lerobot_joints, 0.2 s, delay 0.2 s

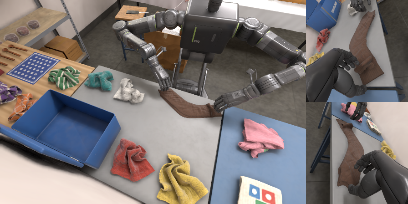R joints 49 74 -44 134 77 -49 2, 399 -183 832, 10 14 -98, 60 78 17, 43, tips 15 18 124, 21 76 126, 4 76 126, -13 76 122, -27 79 110. L joints 88 56 -76 107 102 -63 -28, 478 159 851, 0 0 -100, -26 97 0, 55, tips 14 -12 125, 21 -82 125, 4 -82 126, -13 -82 122, -28 -85 109. Torso joints 181. Base. Camera 964 -108 1514, -53 -14 -84, -25 97 0
{"right_j1.pos": 48.5, "right_j2.pos": 73.7, "right_j3.pos": -44.0, "right_j4.pos": 134.0, "right_j5.pos": 76.8, "right_j6.pos": -49.0, "right_j7.pos": 1.8, "right_grip.pos": 45, "right_thumb_x.pos": 14.8, "right_thumb_y.pos": 17.6, "right_thumb_z.pos": 124.3, "right_index_x.pos": 20.9, "right_index_y.pos": 75.7, "right_index_z.pos": 125.7, "right_middle_x.pos": 3.6, "right_middle_y.pos": 76.0, "right_middle_z.pos": 125.5, "right_ring_x.pos": -12.6, "right_ring_y.pos": 76.4, "right_ring_z.pos": 121.9, "right_little_x.pos": -27.3, "right_little_y.pos": 78.9, "right_little_z.pos": 109.5, "left_j1.pos": 88.3, "left_j2.pos": 55.5, "left_j3.pos": -76.5, "left_j4.pos": 106.6, "left_j5.pos": 101.6, "left_j6.pos": -62.5, "left_j7.pos": -28.1, "left_grip.pos": 58, "left_thumb_x.pos": 14.4, "left_thumb_y.pos": -11.6, "left_thumb_z.pos": 124.6, "left_index_x.pos": 21.2, "left_index_y.pos": -81.9, "left_index_z.pos": 125.4, "left_middle_x.pos": 4.0, "left_middle_y.pos": -82.1, "left_middle_z.pos": 125.5, "left_ring_x.pos": -12.5, "left_ring_y.pos": -82.1, "left_ring_z.pos": 121.7, "left_little_x.pos": -27.6, "left_little_y.pos": -84.6, "left_little_z.pos": 109.5, "t1.pos": 181.3, "forward.pos": 0.0, "left.pos": 0.0, "turn_left.pos": 0.0}

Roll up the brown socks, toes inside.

{"right_j1.pos": 46.6, "right_j2.pos": 71.3, "right_j3.pos": -46.2, "right_j4.pos": 132.7, "right_j5.pos": 72.2, "right_j6.pos": -49.3, "right_j7.pos": 2.7, "right_grip.pos": 45, "right_thumb_x.pos": 14.7, "right_thumb_y.pos": 17.7, "right_thumb_z.pos": 124.3, "right_index_x.pos": 20.9, "right_index_y.pos": 75.5, "right_index_z.pos": 125.7, "right_middle_x.pos": 3.7, "right_middle_y.pos": 76.7, "right_middle_z.pos": 125.6, "right_ring_x.pos": -12.7, "right_ring_y.pos": 76.2, "right_ring_z.pos": 121.9, "right_little_x.pos": -27.4, "right_little_y.pos": 78.7, "right_little_z.pos": 109.5, "left_j1.pos": 88.3, "left_j2.pos": 55.6, "left_j3.pos": -76.5, "left_j4.pos": 106.7, "left_j5.pos": 101.6, "left_j6.pos": -62.5, "left_j7.pos": -28.1, "left_grip.pos": 58, "left_thumb_x.pos": 14.5, "left_thumb_y.pos": -11.4, "left_thumb_z.pos": 124.6, "left_index_x.pos": 21.2, "left_index_y.pos": -82.2, "left_index_z.pos": 125.4, "left_middle_x.pos": 4.1, "left_middle_y.pos": -81.9, "left_middle_z.pos": 125.5, "left_ring_x.pos": -12.5, "left_ring_y.pos": -82.8, "left_ring_z.pos": 121.7, "left_little_x.pos": -27.6, "left_little_y.pos": -84.6, "left_little_z.pos": 109.4, "t1.pos": 181.3, "forward.pos": 0.0, "left.pos": -0.2, "turn_left.pos": 0.0}
